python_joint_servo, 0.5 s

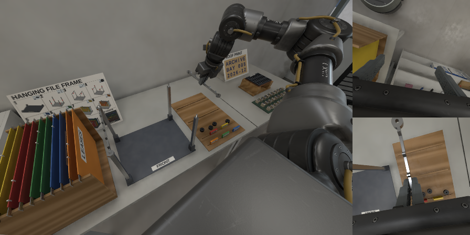R joints 127 71 -117 107 -79 -1 -47, 503 -520 265, 34 -5 -94, -15 -99 0, 5. L joints -25 127 28 120 -70 27 142, 408 441 303, 0 0 -100, 0 100 0, 110. Torso joints 705. Base. Head -38 47. Camera 113 -50 643, 54 -42 -73, -62 -79 0
right.servo_j([2.211, 1.241, -2.046, 1.871, -1.384, -0.011, -0.822])
right.gripper.move(0.005)
left.servo_j([-0.438, 2.219, 0.485, 2.100, -1.216, 0.469, 2.483])
left.gripper.move(0.110)
torso.move(0.705)
base.move(0.000, 0.000, 0.000)
head.move(-0.664, 0.820)

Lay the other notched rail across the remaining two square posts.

right.servo_j([2.394, 1.014, -2.171, 2.173, -1.327, 0.072, -0.331])
right.gripper.move(0.000)
left.servo_j([-0.438, 2.218, 0.484, 2.099, -1.217, 0.469, 2.481])
